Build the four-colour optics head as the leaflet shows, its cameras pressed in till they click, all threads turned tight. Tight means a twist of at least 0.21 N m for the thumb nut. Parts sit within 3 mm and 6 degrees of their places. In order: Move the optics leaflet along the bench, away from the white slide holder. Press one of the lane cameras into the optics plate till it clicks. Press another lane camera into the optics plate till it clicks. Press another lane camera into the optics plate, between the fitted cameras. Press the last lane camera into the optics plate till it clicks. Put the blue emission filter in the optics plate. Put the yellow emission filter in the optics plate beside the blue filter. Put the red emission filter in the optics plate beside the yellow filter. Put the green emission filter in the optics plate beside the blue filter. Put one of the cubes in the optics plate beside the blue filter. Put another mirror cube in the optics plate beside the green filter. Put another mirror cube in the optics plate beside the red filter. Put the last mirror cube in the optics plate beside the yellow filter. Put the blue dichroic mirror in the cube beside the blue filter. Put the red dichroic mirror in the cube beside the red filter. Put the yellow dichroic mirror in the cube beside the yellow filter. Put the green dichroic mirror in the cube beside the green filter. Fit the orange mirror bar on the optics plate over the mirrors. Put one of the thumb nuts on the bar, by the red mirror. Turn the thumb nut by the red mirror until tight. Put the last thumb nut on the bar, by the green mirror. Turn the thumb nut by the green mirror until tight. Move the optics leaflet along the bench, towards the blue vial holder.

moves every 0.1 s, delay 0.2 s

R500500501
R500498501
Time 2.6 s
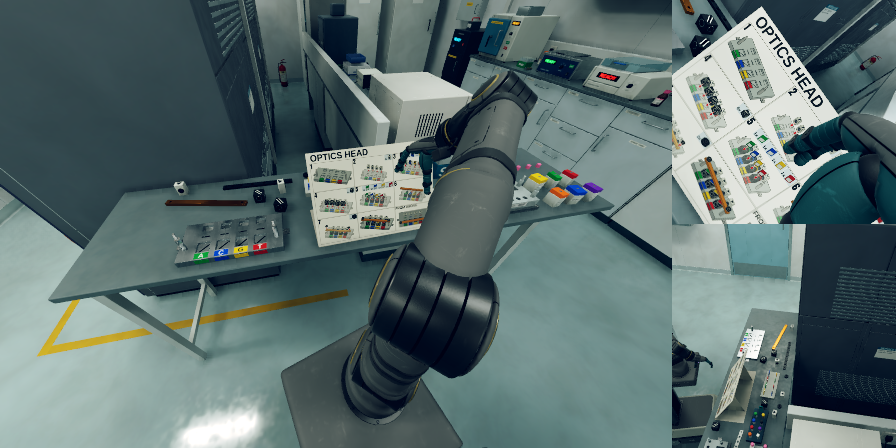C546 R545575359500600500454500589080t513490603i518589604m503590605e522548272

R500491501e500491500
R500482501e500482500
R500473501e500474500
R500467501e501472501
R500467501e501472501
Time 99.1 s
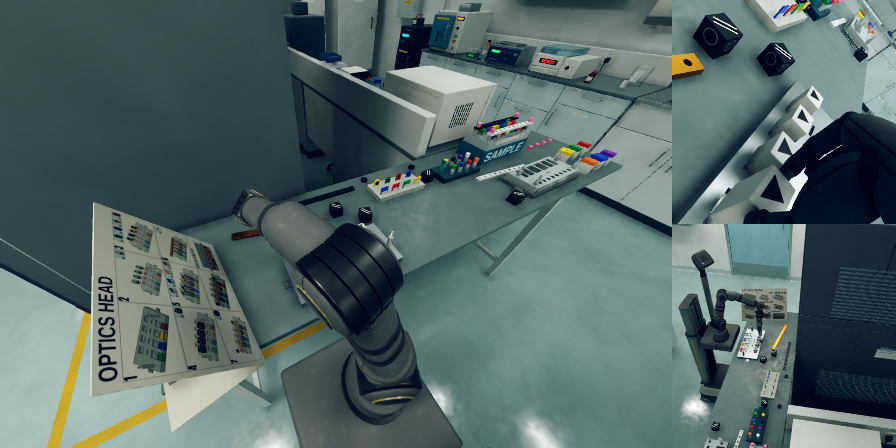C546 R480626351501600500589499546016t515519604i512559605m506537553e505551280

R500499501
hold
R500500502499498500500
R500501502499496500500
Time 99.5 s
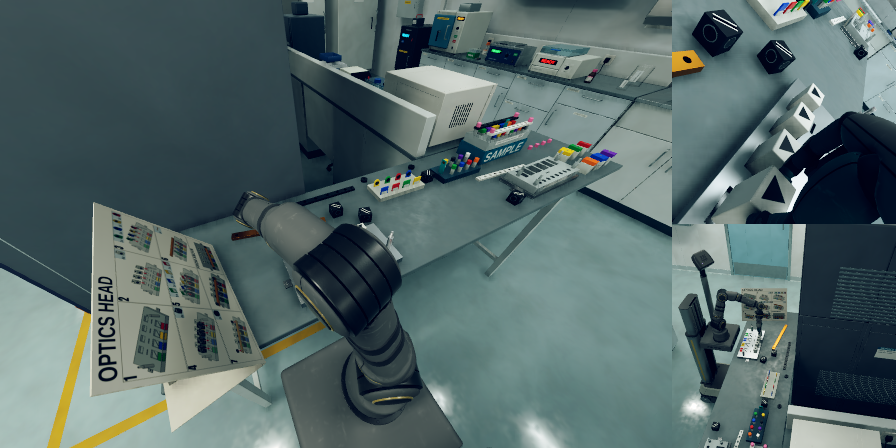C546 R480626351501600500589499546016t514519604i512559605m506537553e504551280

R500502502499496499500
R500502501
R500503500
R500503500
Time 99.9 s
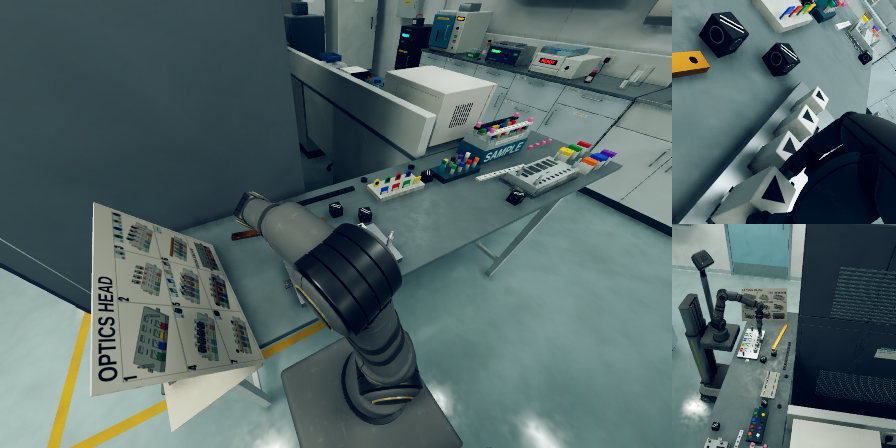C546 R480627351502600499587499550016t514519604i512559605m506537553e504551280

R501504501
R501504501t500531488
R501505501
R500506500
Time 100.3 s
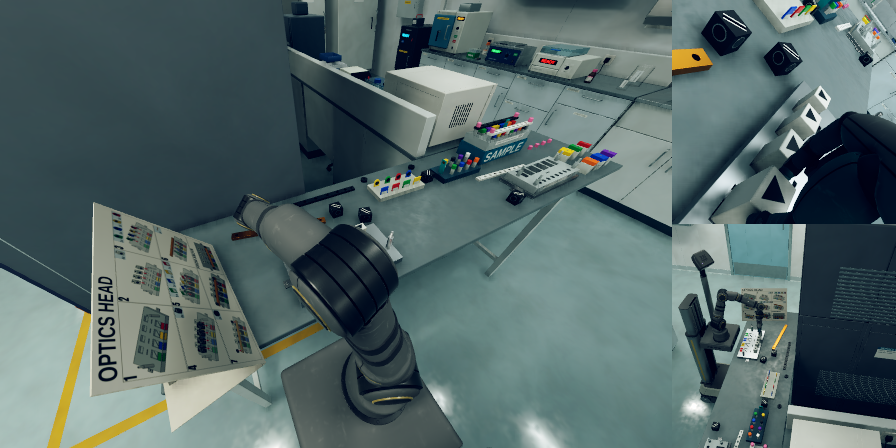C546 R480628351502600499587499550016t513519604i512559605m506537553e504551280

R500507500
R500507501
R500507501
R501507501
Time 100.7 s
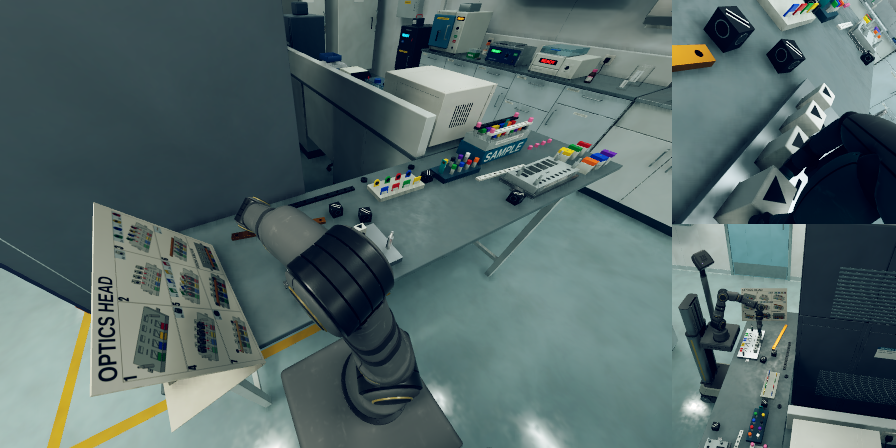C546 R480630351502600499587499550016t512519604i512559605m506537553e502552280

R501508500
R500510500
R500512500
R500513501t504530488
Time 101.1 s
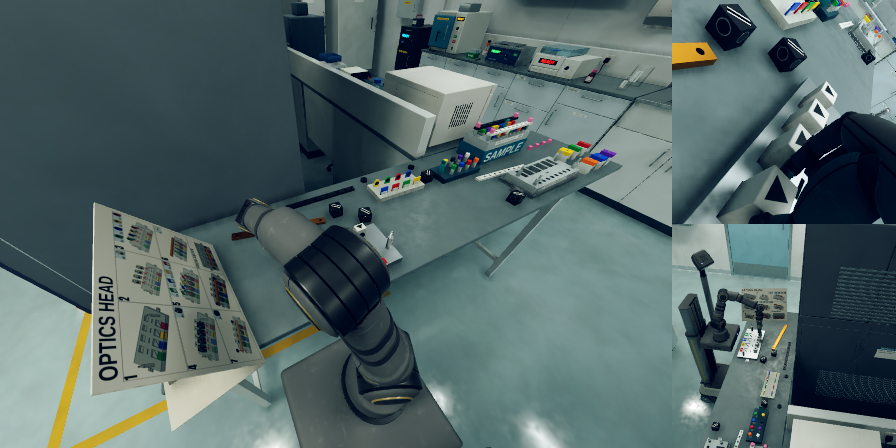C546 R480631351502600500587499550016t512520604i512559605m506537553e502552280

R500500501
hold
hold
hold
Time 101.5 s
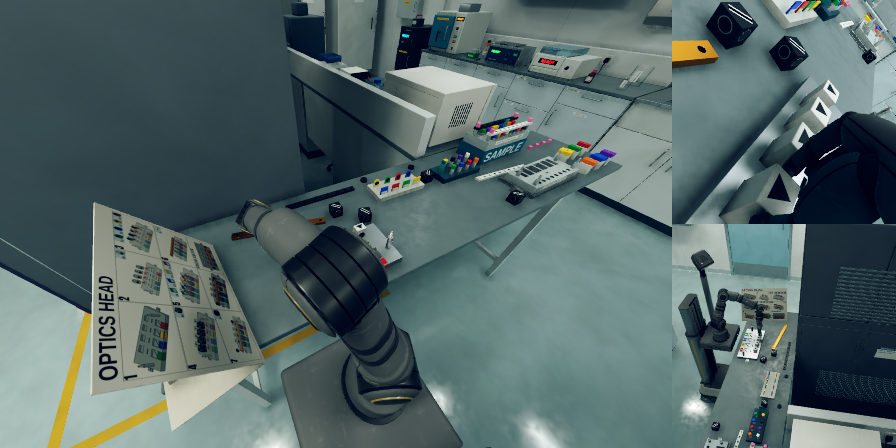C546 R480631351502600499587499550016t512519604i512559605m506537553e502552280

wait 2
R500499500t502522493i503478493
R500498500t501507499i501493499
Rt500499500i500501500
Rt500498500i500501500
Rt500498500i500501500
Rt500498500i500501500
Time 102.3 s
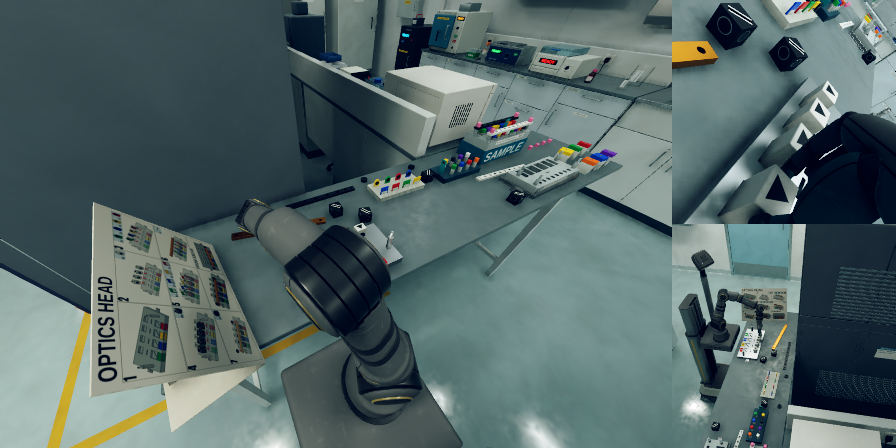C546 R480631351502600499587499550019t512518604i512562605m506537553e502552280

Rt500493500i500505500m500500502
Ri501507500m500500505
Rt501496500i501505500m500499507
Ri501501500m500499506
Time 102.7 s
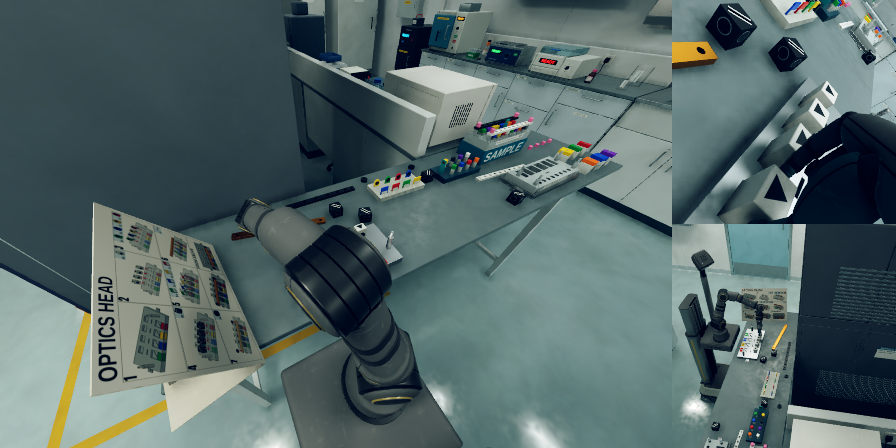C546 R480631351502600499587499550026t512513604i512566605m506537554e502552280

R501495501m500500505
R501485501500499500500i500498500
R502478507500495500500
R504477516500489500500
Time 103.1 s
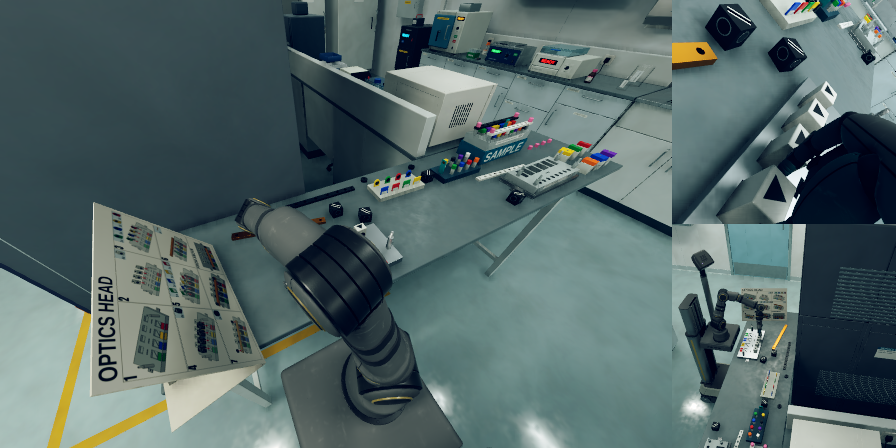C546 R480628351502600499586499550028t513511604i513567605m506537561e503551280

R506482528501483499500
R507488536501479499500
R508493541502476498500t500506500i500494500m499500501
R509496544502475499500t500511500i500489500
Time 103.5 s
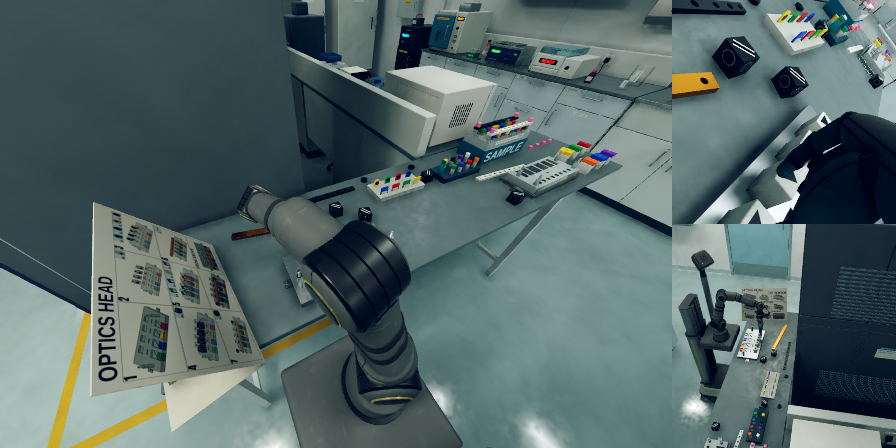C546 R481623358502600500578498563027t513511604i513567605m506537562e507550281

R509498545503474499500t500512500i500488500
R510499545502475499500t500509500i500494500
R509500545503475499500t500503500i500496500
R509500545503475499500
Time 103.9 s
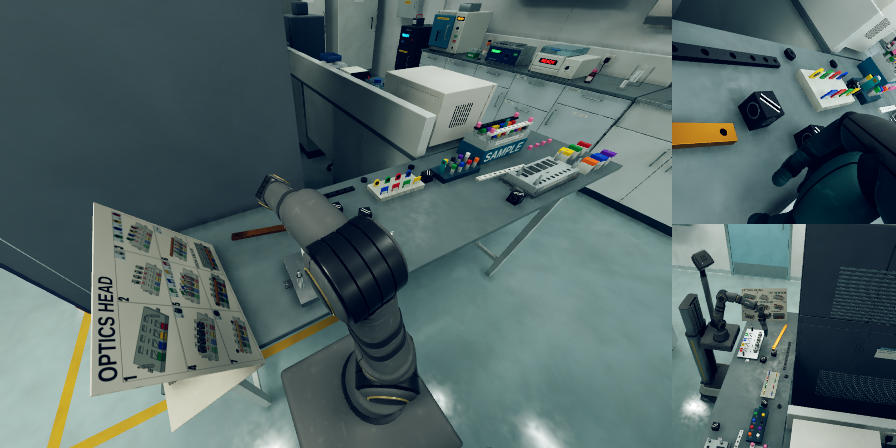C546 R484622372503600503556496582011t513522604i513556606m505537562e506551283

R509501545503474500500t500506499i501491498m500500499
R510501545503474500500t500501500i500499500m501500500
R509501545503474500500t500505499i500494498
R509502545503475500500t500499501i499503501
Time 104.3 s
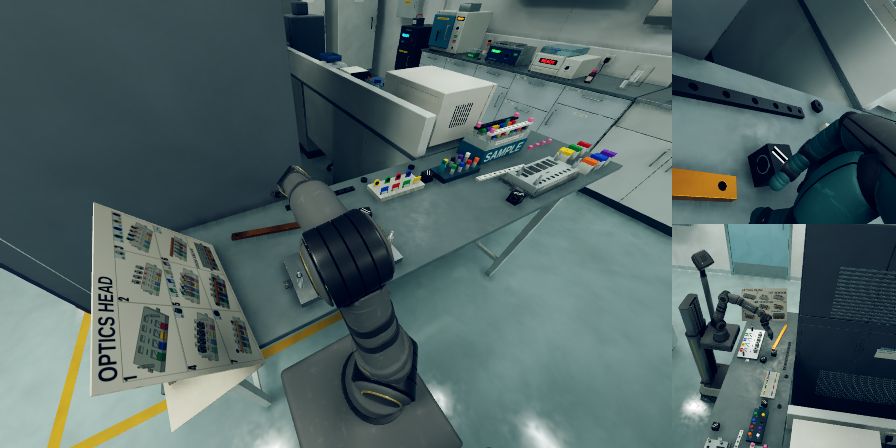C546 R487622389503600506527493596005t513526604i513551605m505537562e504552288

R510502545503475501500t500499500
R510502545503475501500
R511501545503474501500t500499500
R510501545503474501500
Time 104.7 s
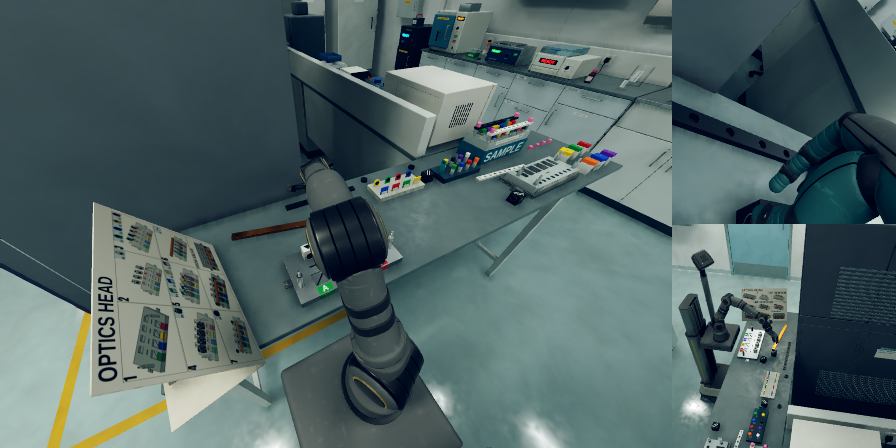C546 R489623402501600509502491600007t513525604i513553606m506537562e506555298

R510501545503475502500
R510501545503475502500
R509501541503477502500
R508501534502481502500
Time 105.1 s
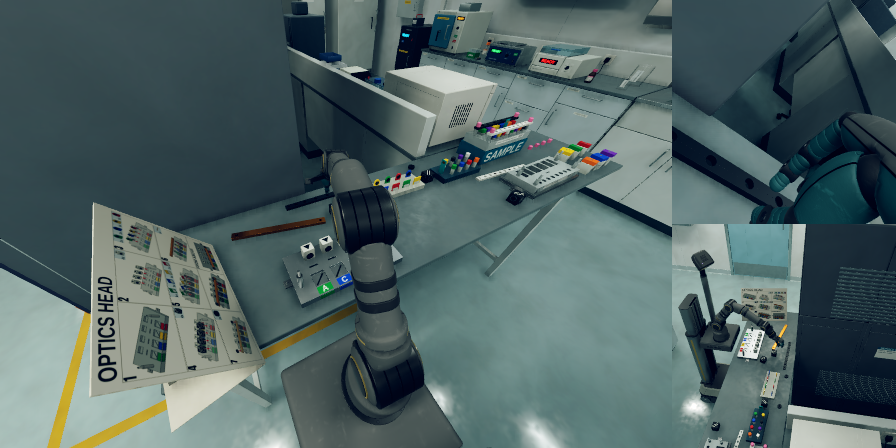C546 R492623418498599511470489595007t513525604i513553606m506537562e514561312

R505500524502487502500
R503500513501493502500
hold
hold
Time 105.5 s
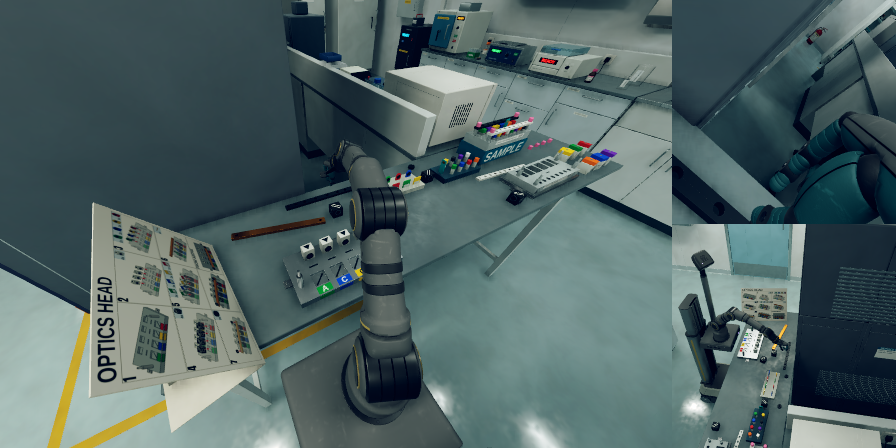C546 R494623426494599512457486589007t513525604i513553606m506537562e520568321

hold
hold
B499495500
B498485500
B497474500
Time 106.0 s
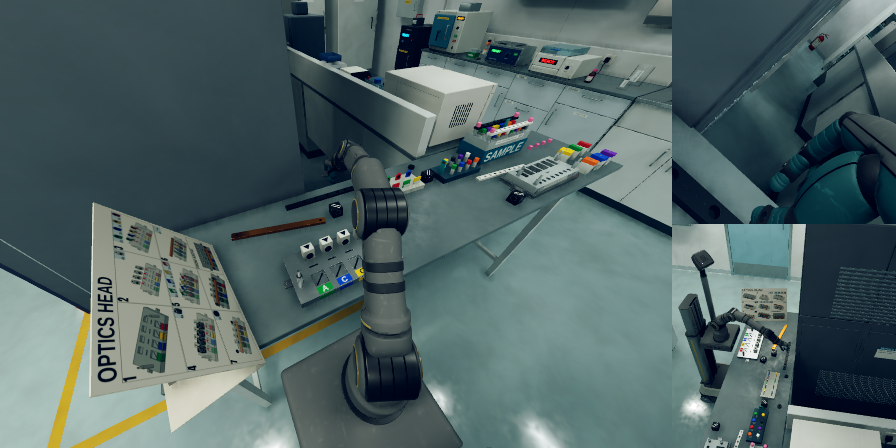C546 R494623426494599512457486589007t513525604i513553606m506537562e521568322

B496464500
B495455500
B495447501
B494440501
